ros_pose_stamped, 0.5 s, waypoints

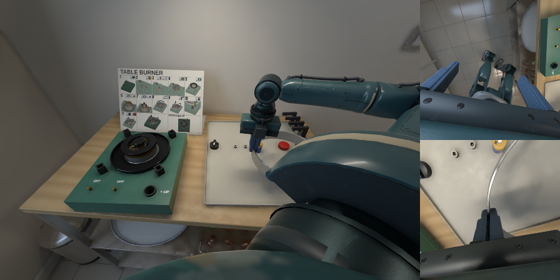R 296 -428 968, 1 0 -100, -77 -64 -1, 3. L 309 251 1210, 0 0 -100, 34 -94 0, 110. Base. Head -41 40. Camera 94 -56 1336, 58 -50 -64, -65 -76 0
right_pose: {position: {x: 0.2961, y: -0.4283, z: 0.9682}, orientation: {x: -0.904, y: 0.427, z: -0.004, w: 0.003}}
right_gripper: {position: 0.0030}
left_pose: {position: {x: 0.3092, y: 0.2508, z: 1.2103}, orientation: {x: -0.985, y: -0.173, z: -0.002, w: 0.002}}
left_gripper: {position: 0.1100}
base: {forward: 0.0000, left: 0.0000, turn_left: 0.000}
head: {pan: -0.713, tilt: 0.697}

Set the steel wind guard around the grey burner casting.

right_pose: {position: {x: 0.4065, y: -0.2532, z: 0.9998}, orientation: {x: -0.991, y: 0.135, z: -0.002, w: 0.003}}
right_gripper: {position: 0.0000}
left_pose: {position: {x: 0.3093, y: 0.2510, z: 1.2102}, orientation: {x: -0.985, y: -0.173, z: -0.002, w: 0.001}}
base: {forward: -0.0001, left: 0.0000, turn_left: 0.000}
